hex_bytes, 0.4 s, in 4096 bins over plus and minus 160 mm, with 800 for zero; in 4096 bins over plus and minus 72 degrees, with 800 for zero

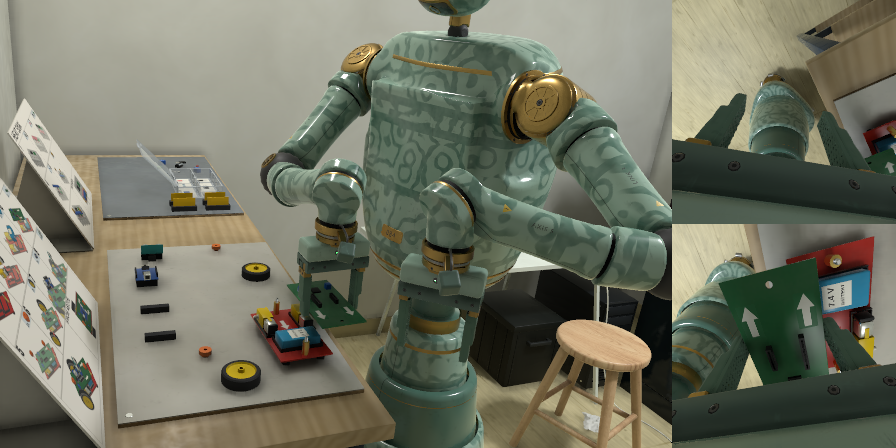R 30 480 954, 0 100 1, -91 1 -41, 79. L 176 437 773, 0 100 0, -94 0 35, 78. Base. Camera 1410, 3 33 94, 100 -9 0

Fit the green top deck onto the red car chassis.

825AC585B7FE80780E5F98008008008008008004B3800800800
